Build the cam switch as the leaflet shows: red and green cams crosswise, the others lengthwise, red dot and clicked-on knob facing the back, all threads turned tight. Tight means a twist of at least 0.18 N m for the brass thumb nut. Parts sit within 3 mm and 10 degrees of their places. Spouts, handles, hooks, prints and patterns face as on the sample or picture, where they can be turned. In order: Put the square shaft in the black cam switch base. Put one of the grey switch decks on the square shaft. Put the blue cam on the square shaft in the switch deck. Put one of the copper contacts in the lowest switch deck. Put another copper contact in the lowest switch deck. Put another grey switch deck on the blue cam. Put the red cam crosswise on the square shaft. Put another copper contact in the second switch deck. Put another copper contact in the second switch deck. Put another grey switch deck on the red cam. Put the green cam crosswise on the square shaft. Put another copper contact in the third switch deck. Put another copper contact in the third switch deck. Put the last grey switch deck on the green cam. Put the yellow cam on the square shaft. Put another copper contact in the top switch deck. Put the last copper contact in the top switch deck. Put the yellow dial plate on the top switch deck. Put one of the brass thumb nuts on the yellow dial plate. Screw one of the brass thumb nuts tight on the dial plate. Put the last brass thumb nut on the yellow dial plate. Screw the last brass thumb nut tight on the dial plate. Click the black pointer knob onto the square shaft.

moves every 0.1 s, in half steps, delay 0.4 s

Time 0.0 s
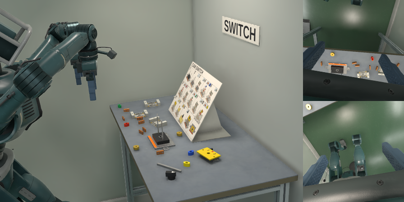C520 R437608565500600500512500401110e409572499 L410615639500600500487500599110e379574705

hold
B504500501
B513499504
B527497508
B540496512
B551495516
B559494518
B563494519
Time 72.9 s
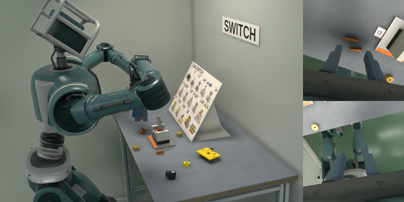C520 R472643585483599495525499403033e492592513 L474677667500600501543501410046e430606725

hold
L500510500500498500500
L499520498498498501500
L500528500
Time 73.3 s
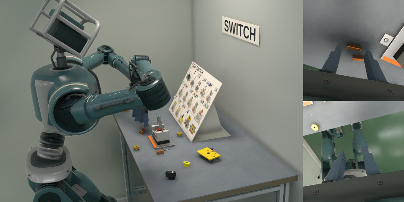C520 R472643584483598495525499403033e492592513 L475685670500600501544501410046e429610725

L500528500
L500524500
L500514500
L500506500
hold
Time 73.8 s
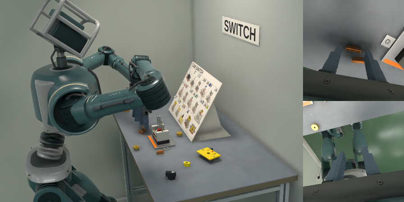C520 R472643585483598495525499403033e492592513 L475689670500600500544500410046e430611725

hold
hold
hold
hold
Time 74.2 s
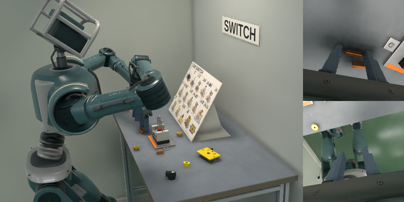C520 R472643585483599495525499403033e492592513 L475692670500600500544500410046e431613725

L500500500500500500460
L500500500500500500460
L500500500500500500460
L500500500500500500466
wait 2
L500498500
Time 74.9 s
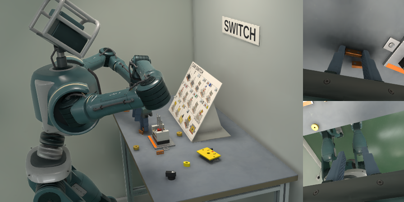C520 R472643585483598495525499403033e492592513 L475692670500600500544500410031e431613725

L500486500
L500470500
L499442496
L498418486500502500500
L496398466500506500500e506450492
L494392447500508500500e521444481
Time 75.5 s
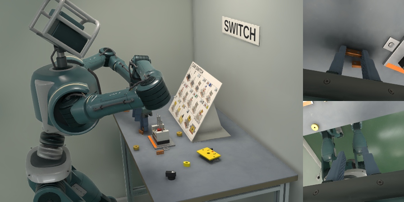C520 R472643585483598495525499403033e492592513 L475691670500600500544500410031e430612725

L500396433500510500500e537444470
L509406428500512500500
L531428432500512500500
L556450437500512500500
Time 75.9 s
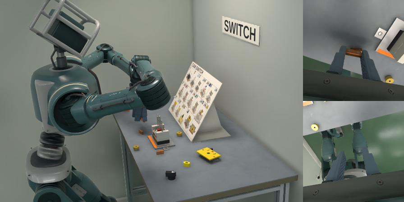C520 R472643585483598495525499403033e492592513 L474676667500600500543500410031e430606725

L583472443498510501500
L595490448498510501500e567494433
L586508459500508500500
L565522472501506498500
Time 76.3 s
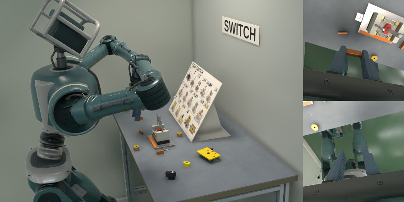C520 R472643585483599495525499403033e492592513 L475658654501600501536500407031e439595717

L540544486499504498500
L519564494
L506578498e511532496
L500574500
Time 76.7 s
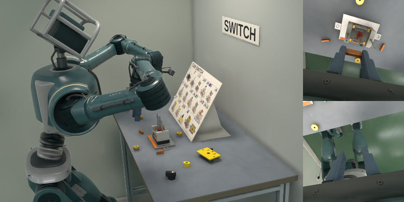C520 R472643584483598495525499403033e492592514 L494653642500600500529501404031e453594704

L500558500
L500540500
L501520502
hold
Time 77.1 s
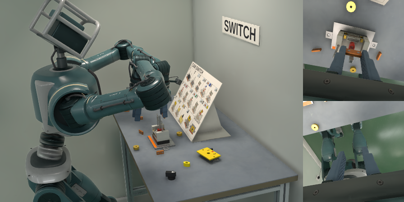C520 R472643585483599495525499403033e492592513 L500665640500600500527500404031e457600700

hold
hold
L500504500
L500508500501500502500
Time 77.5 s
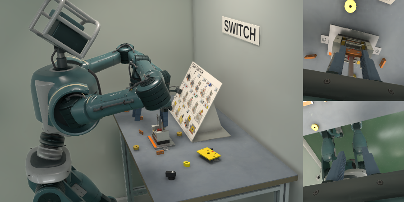C520 R472643585483598495525499403033e492592513 L500674640500600500527500404031e458604700

L500512500
L500514500
L500516500
L500516500
L500514500
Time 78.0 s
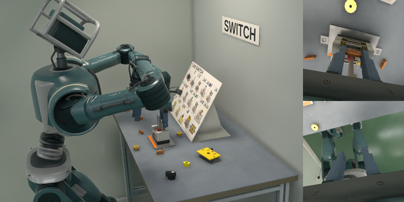C520 R472643585483598495525499403033e492592513 L500675640500600500527501404031e458605700

L500510500
L500508500
L500508500
hold
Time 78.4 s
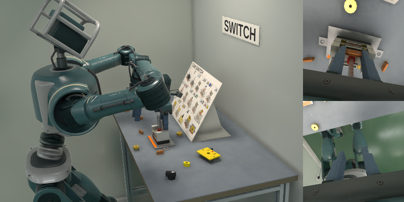C520 R472643585483598495525499403033e492592513 L500678640500600500527501404031e459606700

hold
L500502500500500500510
L500502500500500500503
L500498500
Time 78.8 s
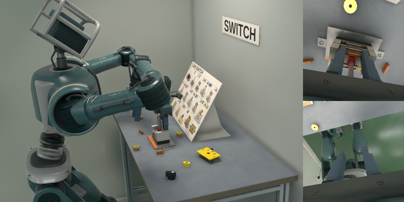C520 R472643585483599495525499403033e492592513 L500680640500600500527501404031e459607700

L500486500
L500470500
L500444500e494468502
L501420502e490456503
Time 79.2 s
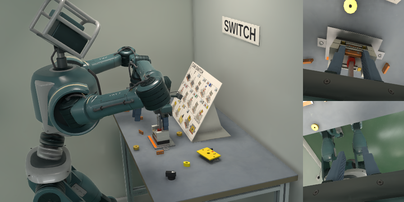C520 R472643585483598495525499403033e492592513 L500680640500600501527501404034e459608700

L500408506500496500500e485452507
L499416517500490500512
L499436538501480498500
L500464563501468496500
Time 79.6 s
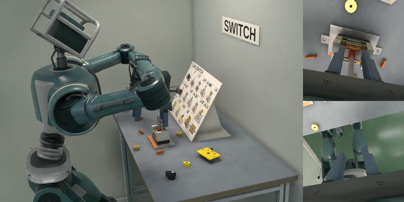C520 R472643585483598495525499403033e492592513 L500674640499600501527501404034e458604700

L500484594503452495500
L496498616505440494500e436494559
L487510621505434494500e430498559
L476518620506432494500
